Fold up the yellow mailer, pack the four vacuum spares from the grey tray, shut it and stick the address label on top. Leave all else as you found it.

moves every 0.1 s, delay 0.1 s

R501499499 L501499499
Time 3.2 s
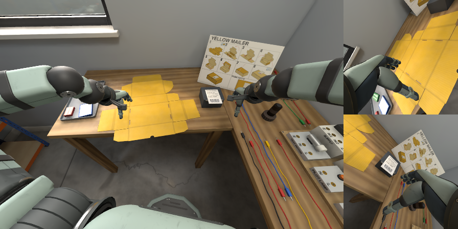C552 R568602342500600499518501598081t513490603i518589604m503590605r489590602e567509260 L452607343500600499483499401081t513510603i518411604m503411605r489410602e395541282 E510552

R501497499 L501496499
R501490499e500492501 L501490499e501491501
R501483498e500484502 L500483498e501483501
R500480498e500480503 L500480498e500479502
R500485498e500485503 L501485498e501484502
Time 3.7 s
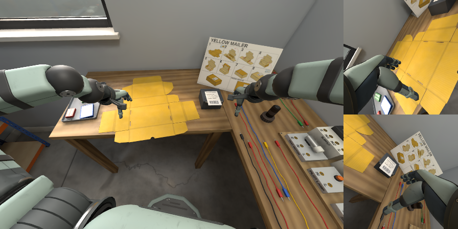C552 R568601341500600499518501598081t513490603i518589604m503590605r489590602e567510260 L452606343500600499483499401081t513510603i518411604m503411605r489410602e395542282 E510552

L501493499
hold
hold
hold
hold
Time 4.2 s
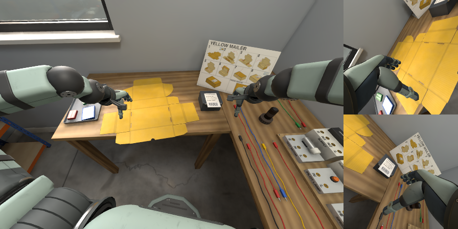C552 R568602341500600499518501598081t513490603i518589604m503590605r489590602e567509260 L452607343500600499483499401081t513510603i518411604m503411605r489410602e395541282 E510552

R501499498 B501500502
B506502511
B514506526
B523510543
B530513557
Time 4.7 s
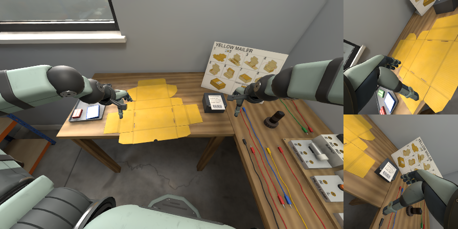C552 R568602342500600499518501598081t513490603i518589604m503590605r489590602e566510263 L451606344499600499483499401081t513510603i518411604m503411605r489410602e394541284 E510552

B535515566
B536516567
B534515563
B528513554
B521510541
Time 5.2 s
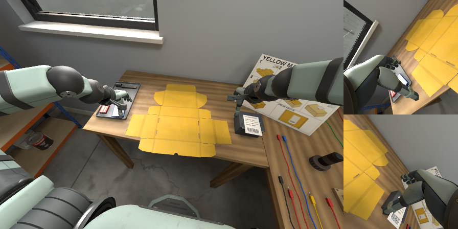C552 R568602341501600498518501598081t513490603i518589604m503590605r489590602e569509256 L452607343500600499483499401081t513510603i518411604m503411605r489410602e396541281 E510552

B512505524
hold
hold
hold
hold
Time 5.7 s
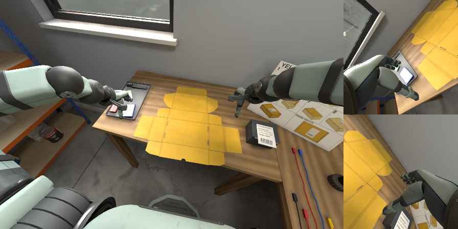C552 R569602341500600499518501598081t513490603i518589604m503590605r489590602e567509260 L452606343500600499483499402081t513510603i518411604m503411605r489410602e394541282 E510552

hold
R499500501 L499501501 E499500
E487500
E469499
E457499
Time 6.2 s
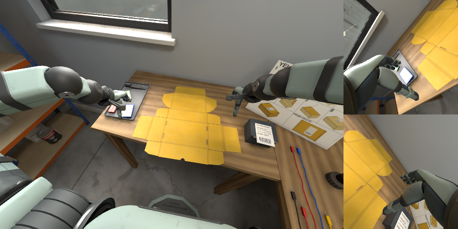C552 R566602343501600499515501599081t513490603i518589604m503590605r489590602e567509262 L449607342500600499485499401081t513510603i518411604m503411605r489410602e394541279 E508552

E463499
hold
hold
hold
hold
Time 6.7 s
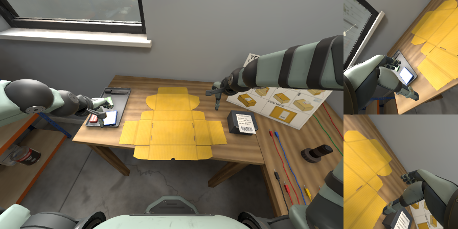C552 R549602351501600499501501600081t513490603i518589604m503590605r489590602e562509271 L434607333500600499500499400081t513510603i518411604m503411605r489410602e388541263 E500552

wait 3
Lm500503500
Li498500500m500520498r500513501
Li496500500m501543483r500537494
Li495500500m502548463r502553471
Lm501532462r502542456
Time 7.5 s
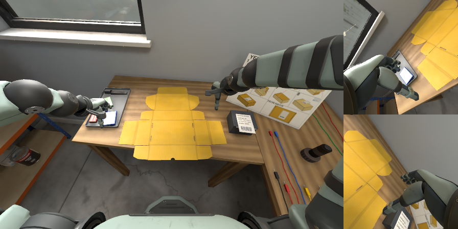C552 R549602351501600499501501600081t513490603i518589604m503590605r489590602e562509271 L434607333500600499500499400067t513510603i514411604m504451590r489446596e388541263 E500552

Lm501512475r502522463
Lm501503491r501505481
Lm500501495r500501494
R500500499500499500500t500501500i500499500m500499500r500499500 L502500499t500499500i500501500r500499495
R492508499500490500500t500504501i500496501m500496500r500496500 L520510497501504500500t500496501i500505501
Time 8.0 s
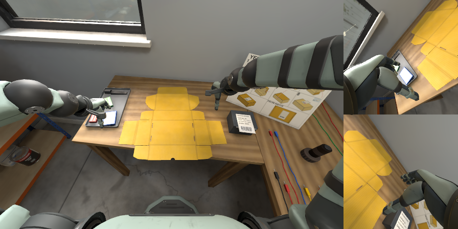C552 R549602351501600499500501600081t513490603i518589604m503589605r489590602e562509271 L434607333500600499500499400059t513510603i513413605m505463563r491467558e388541263 E500552

R482519498500478500500t500504501i500495501m500495500r500495500 L543524494503509500500t500493501i500508498
R477525499500471500500t500506501i500493501m500495500r500495500 L557532497504512500500t500491498i500508493
R477526500501470501500t500507500i500494500m500495500r500495500 L561533501504512499500t500489493i500508490
R476526499501470501500t500505500m500495500r500495500 L562532500503512499500t500489488i500507487e538502549
R474525498500469500500t500505501i500498500m500498500 L561531494503511499500t500490488i500503494
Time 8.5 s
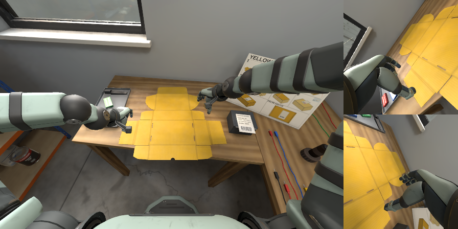C552 R536614351501600499453501588070t513498604i518580605m503582605r490582602e566516281 L461622332501600504481505402038t513496599i513428596m505463562r491466555e402538282 E500552

R474524498500469500500t500501500i501500500m500498500 L560530487503511499500t500496494i500503495
R474525497501469500500i500501500 L559530481503511498500t500497498i500500499
R474525497501470501500i500501500 L557529475503510499500t500496500i501506498m500500499r500500499
R474525498500470500500t500499500m500499500 L553529470503510499500t500499498i500501499m501500500r500501500e561520531
R474526498500469500500 L540534464503509499500t500497499i500504499r500500499
